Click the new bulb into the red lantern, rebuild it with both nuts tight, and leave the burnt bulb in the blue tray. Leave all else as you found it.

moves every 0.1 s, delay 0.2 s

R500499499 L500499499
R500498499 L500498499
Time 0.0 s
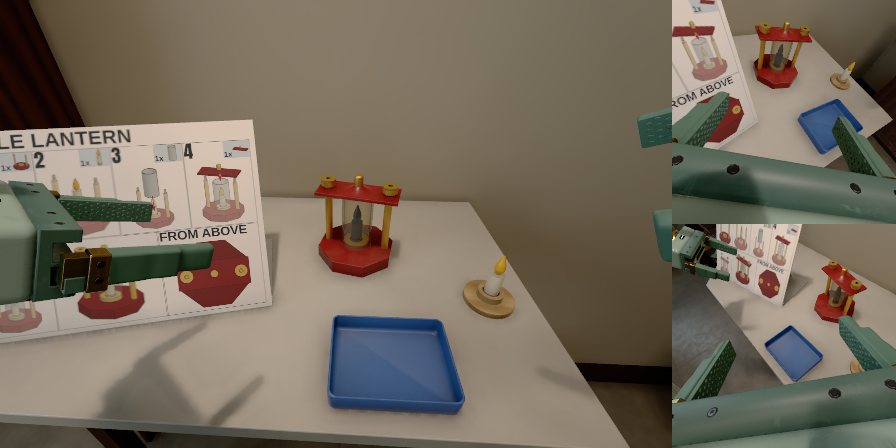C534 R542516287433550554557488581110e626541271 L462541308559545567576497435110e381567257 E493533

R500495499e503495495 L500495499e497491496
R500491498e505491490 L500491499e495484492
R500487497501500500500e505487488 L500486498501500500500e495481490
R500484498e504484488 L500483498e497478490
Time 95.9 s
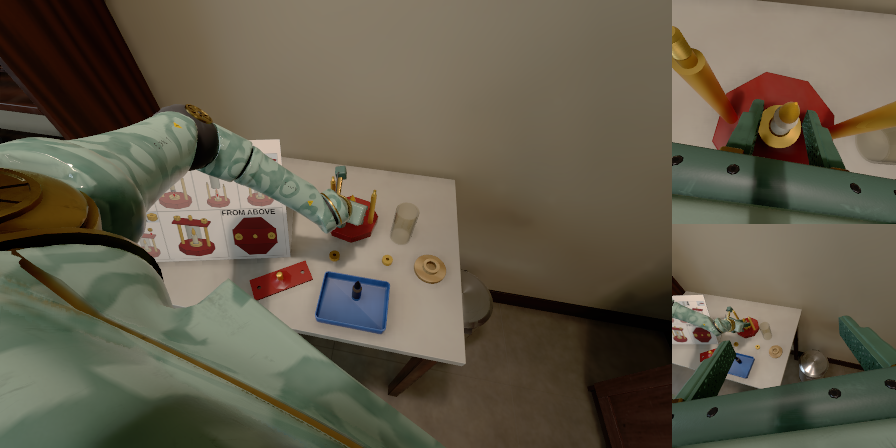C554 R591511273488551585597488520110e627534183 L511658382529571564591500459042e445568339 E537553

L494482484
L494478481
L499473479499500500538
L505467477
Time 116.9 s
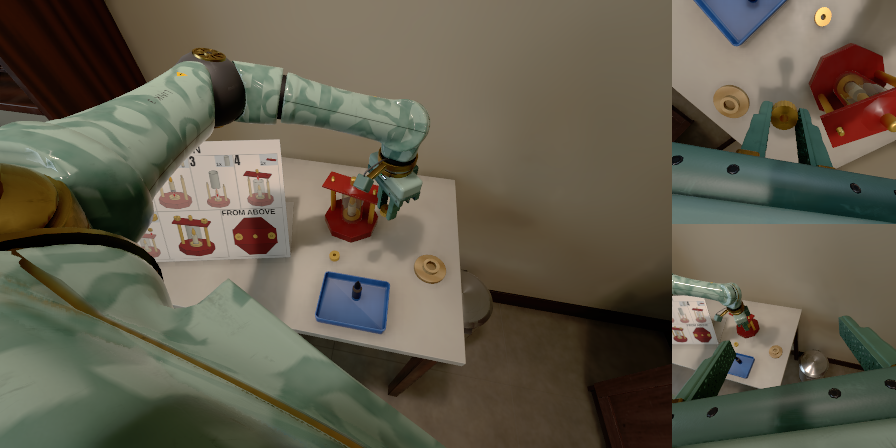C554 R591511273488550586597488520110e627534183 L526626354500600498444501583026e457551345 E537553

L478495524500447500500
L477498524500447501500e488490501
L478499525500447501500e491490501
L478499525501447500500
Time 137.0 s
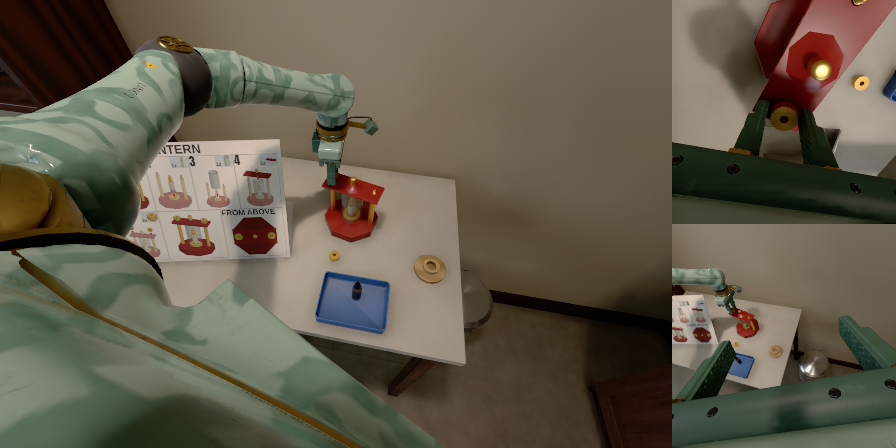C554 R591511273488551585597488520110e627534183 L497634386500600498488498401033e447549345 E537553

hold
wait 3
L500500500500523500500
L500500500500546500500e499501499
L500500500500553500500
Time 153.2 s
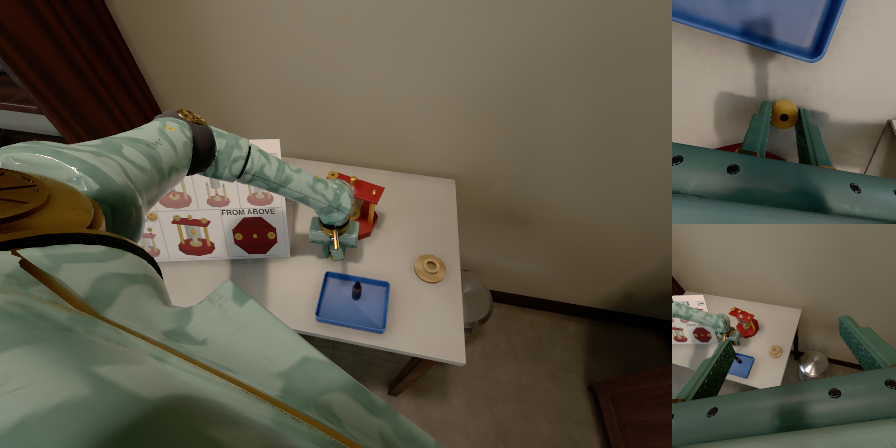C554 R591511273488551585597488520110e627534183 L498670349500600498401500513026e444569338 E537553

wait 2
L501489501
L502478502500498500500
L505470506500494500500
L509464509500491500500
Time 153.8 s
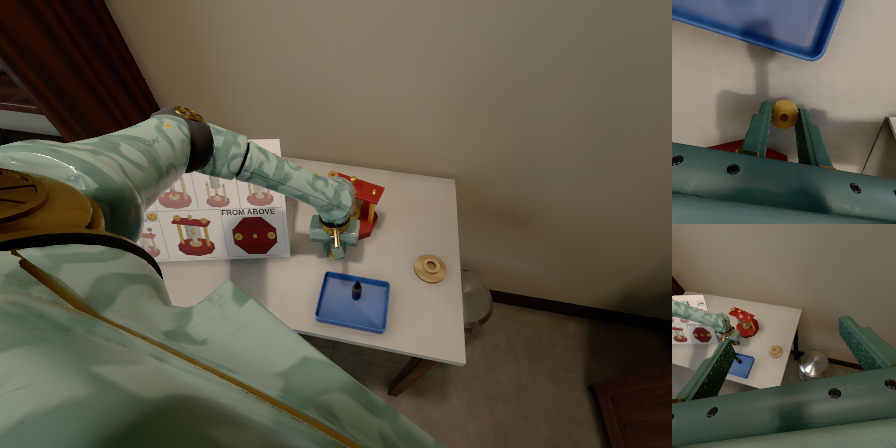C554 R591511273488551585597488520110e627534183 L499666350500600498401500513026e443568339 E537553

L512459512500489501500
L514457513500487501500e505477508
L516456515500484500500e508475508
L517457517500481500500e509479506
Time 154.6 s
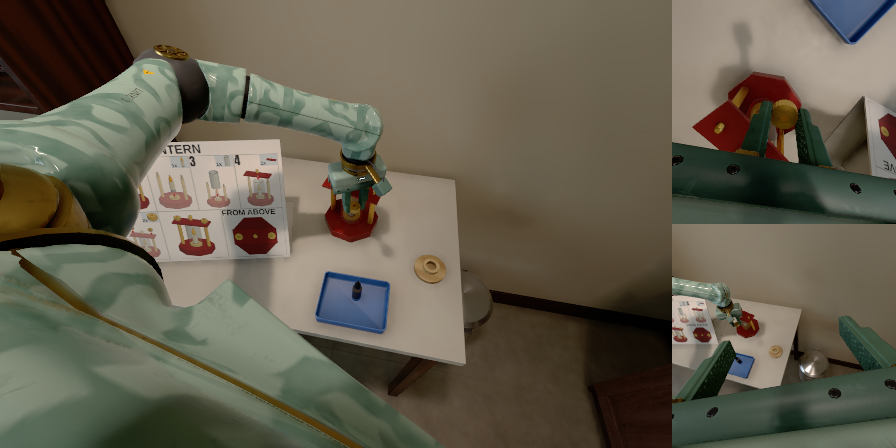C554 R591511273488551586597488520110e627534183 L511632362500600499407499464026e446551345 E537553

L522483522500465500500e529491501
L517490516501473500500
L509495509501485500500
L502498503501495499500
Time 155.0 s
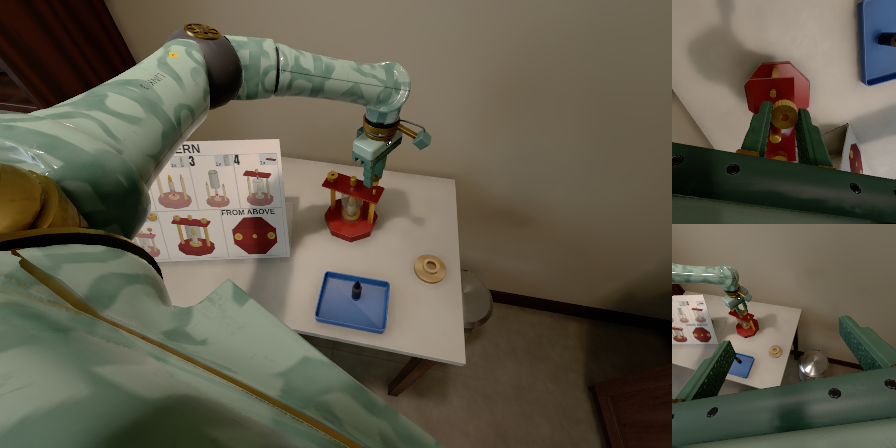C554 R591511273488551585597488520110e627534183 L521623373499600497439498421026e458546345 E537553

hold
L499500499500500500500
L500502499
L499511500
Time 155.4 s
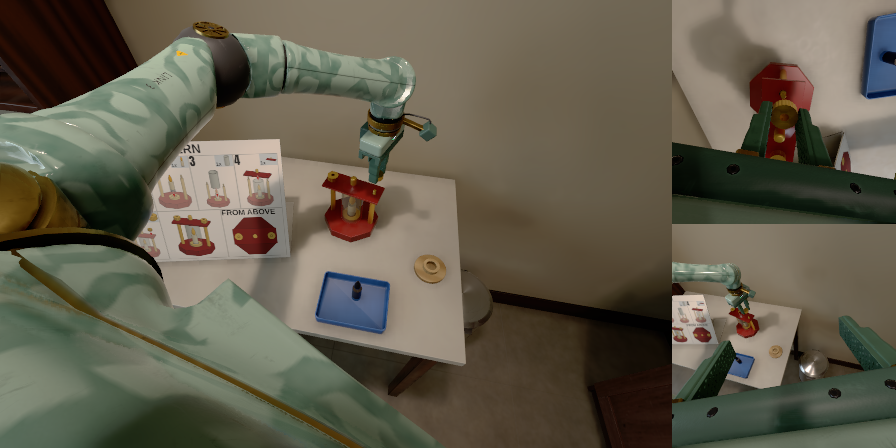C554 R591511273488551585597488520110e627534183 L523622374500600498446499416026e461545345 E537553

L499520501
L499522501
L500519501
L500514500
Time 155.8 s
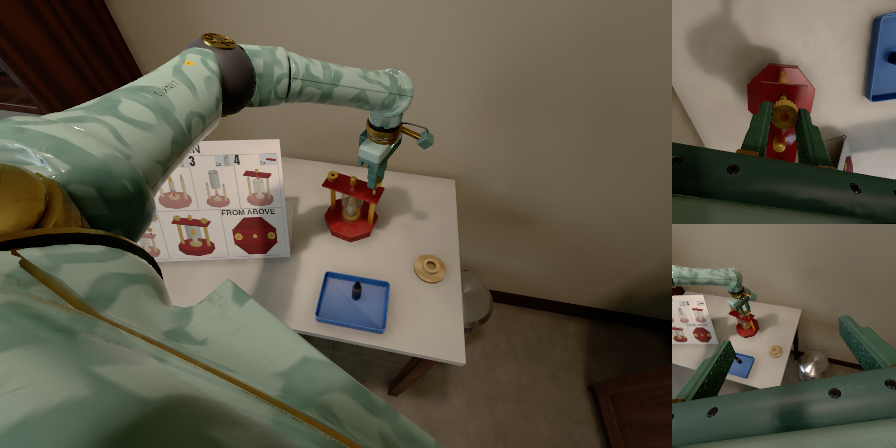C554 R591511273488551585597488520110e627534183 L523628374499600498446498416026e462548345 E537553

L500510500
hold
L500502500
hold
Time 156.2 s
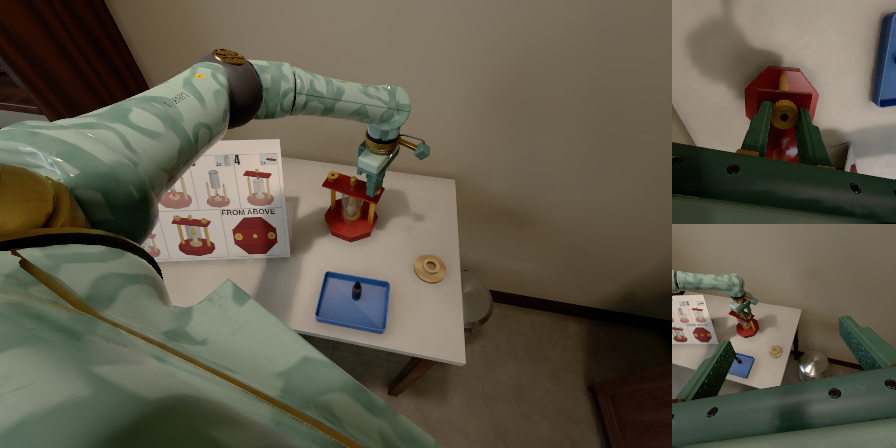C554 R591511273488551586597488520110e627534183 L523634375500600498446498416026e464552344 E537553

hold
L500502500500523500500
L500502500500547500500
L500502500500555499500
L500502500499555499500
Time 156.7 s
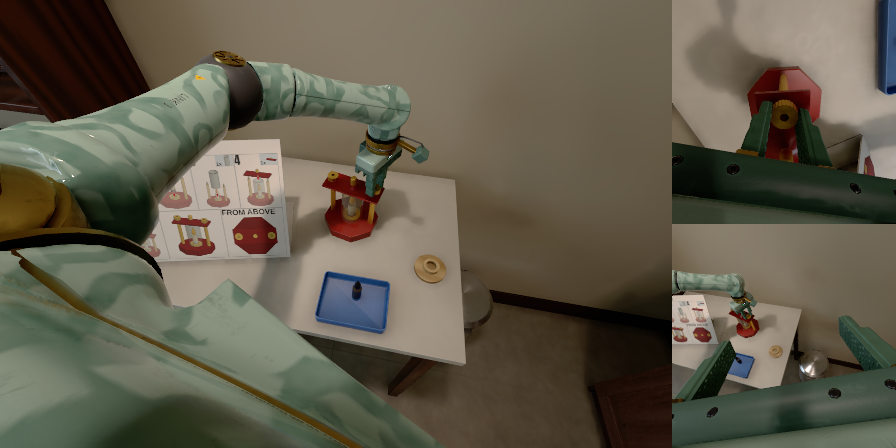C554 R591511273488551586597488520110e627534183 L523634375499600498428498431026e464553344 E537553

L500502499499555500500
L499502499500555499500e499503500
L499502499500555499500
L499502499500555500500
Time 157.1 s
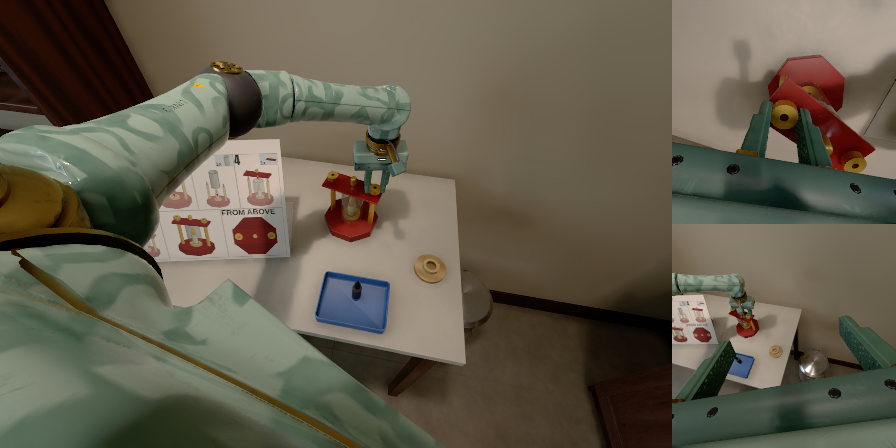C554 R591511273488551586597488520110e627534183 L523634375500600499400500507026e463556343 E537553

L499502499499555500500
L499502499499555500500
L499501499500555500500
L499501500499555499500
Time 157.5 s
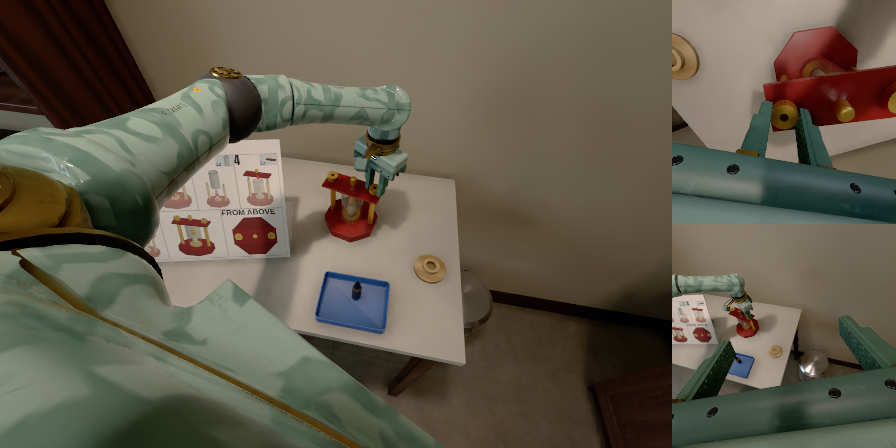C554 R591511273488551586597488520110e627534183 L523634375500600498438501579026e463557343 E537553

L498501500499556499500
L498501500500555499500e499503500
L498501500500555500500
L498501500500555500500
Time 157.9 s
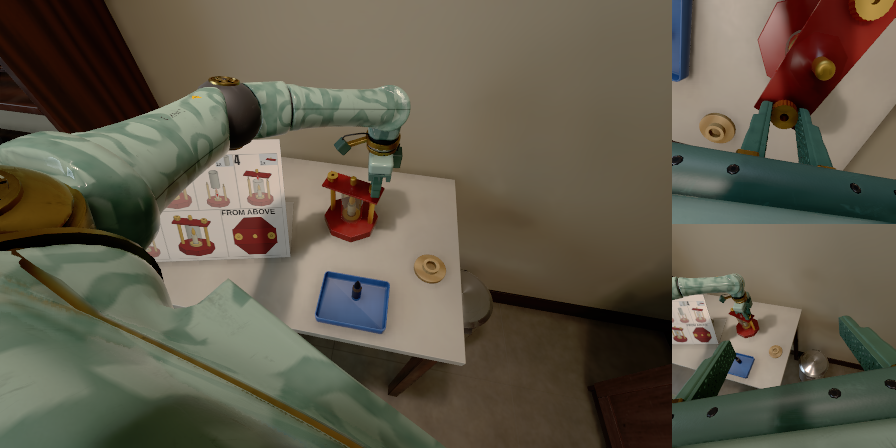C554 R591511273488551586597488520110e627534183 L523634375500600498518502598026e462560342 E537553

L498501500500555500500
L499501501500555500500
L499501501500555500500
L499501501499555499500e500503499
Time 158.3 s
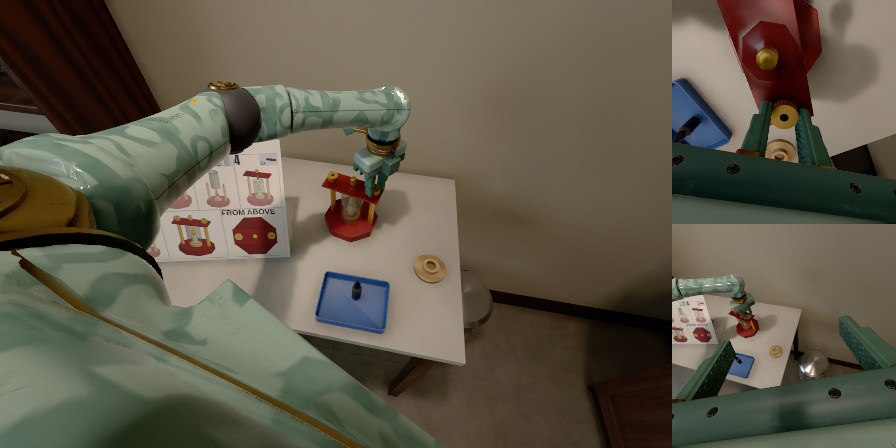C554 R591511273488551586597488520110e627534183 L523634374500600499585501553026e462561342 E537553

L499501501499555499500
L499501501500555499500
L500501501500556499500
L500501501500555499500
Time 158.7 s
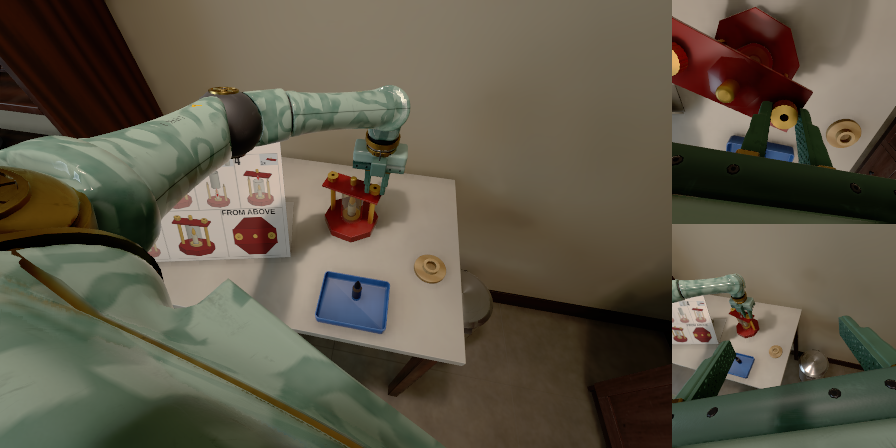C554 R591511273488551586597488520110e627534183 L523634374499600498596500473026e462563341 E537553

L500501501500555499500e499501500
L500501500500551499510
L501501500499531499508
L501501500499511499500
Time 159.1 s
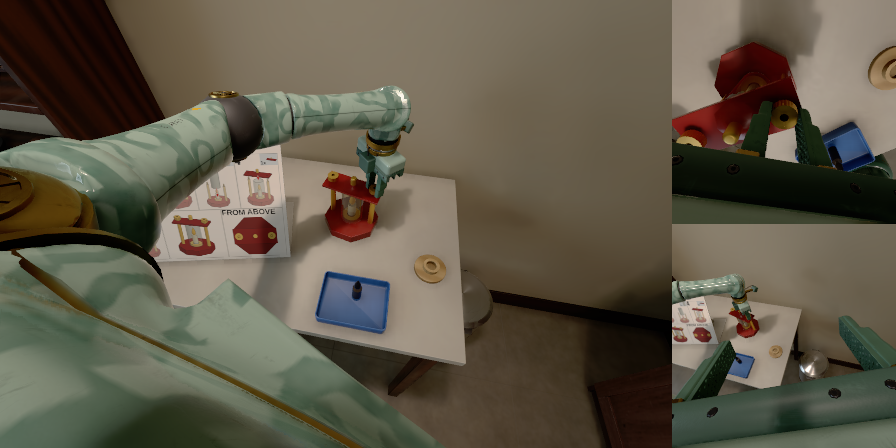C554 R591511273488551586597488520110e627534183 L523634375499600499545499411026e462564341 E537553

L500499500500502499500
L499499500500496500500
L499499500500477500500
L500500500501456500500
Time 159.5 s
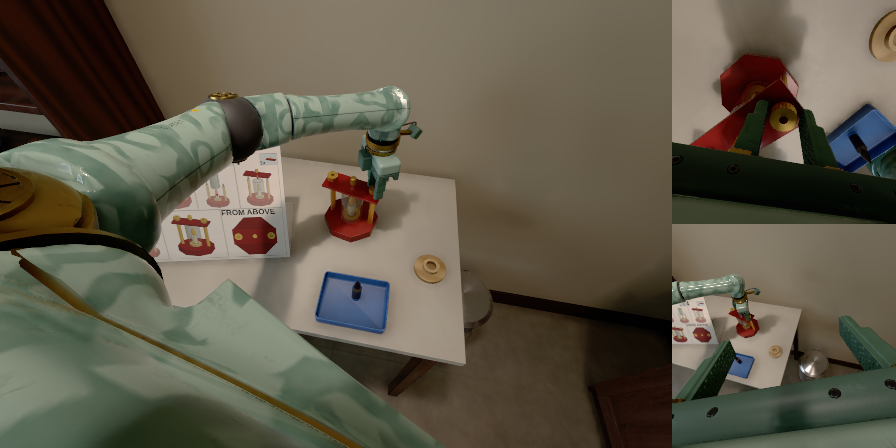C554 R591511273488551585597488520110e627534183 L523634375500600498528498404034e462564340 E537553

L500500500501447501500
L500499500500446501500
L500499499500446500500e500494502
L499499500500446500500
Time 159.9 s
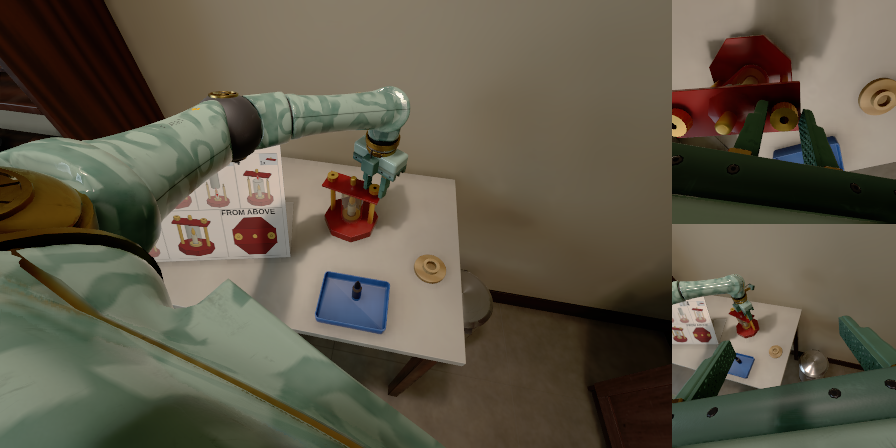C554 R591511273488551585597488520110e627534183 L523634375499600498581499441034e462564341 E537553

L499499500500446501500
L500500500500445501500
L501500499500446501500
L500499499500446501500
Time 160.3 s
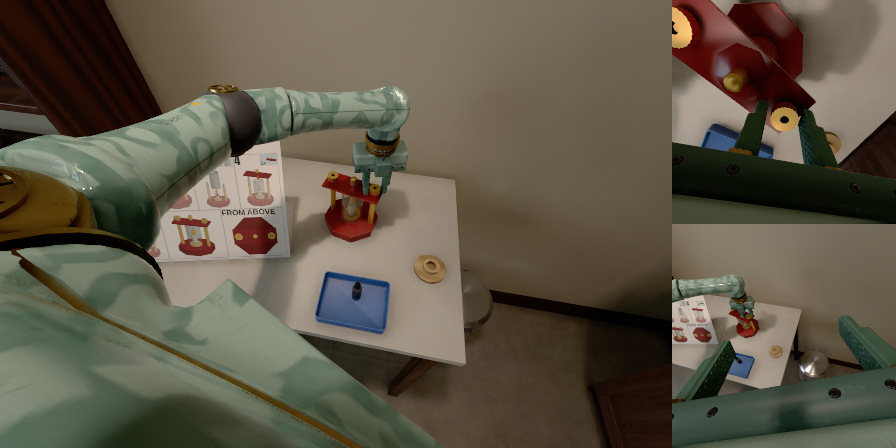C554 R591511273488551585597488520110e627534183 L523634375500600498598501521034e462562341 E537553

L500499500501446501500e501493502
L499499500501446500500
L500499500500446500500
L499500500500445501500
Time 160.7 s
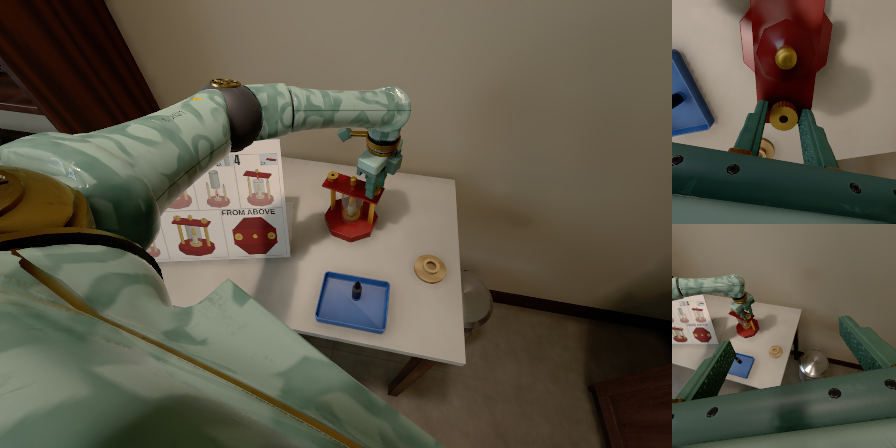C554 R591511273488551585597488520110e627534183 L523634375499600499551501586034e462560342 E537553

L500500500500446501500
L500499499500446500500
L500499499500445500500
L500499500500445500500e501493502
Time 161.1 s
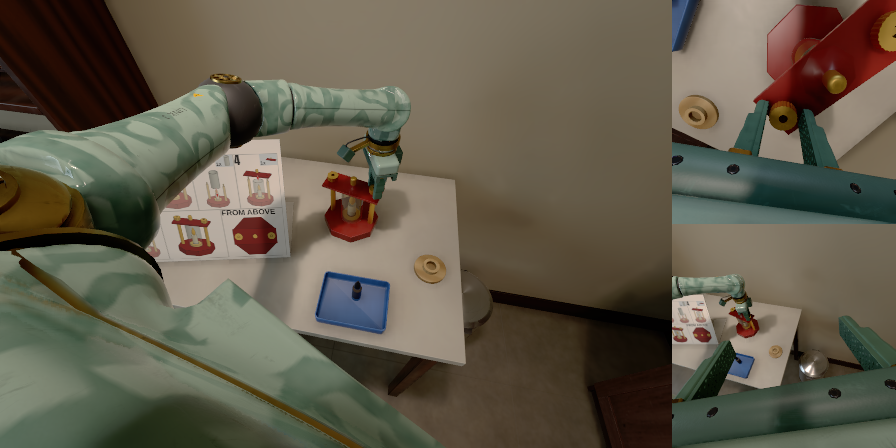C554 R591511273488551585597488520110e627534183 L523634375499600498470501595034e463559342 E537553

L500499500500446501500
L500499500500446501500
L500500499500445500500
L499500499501445500500
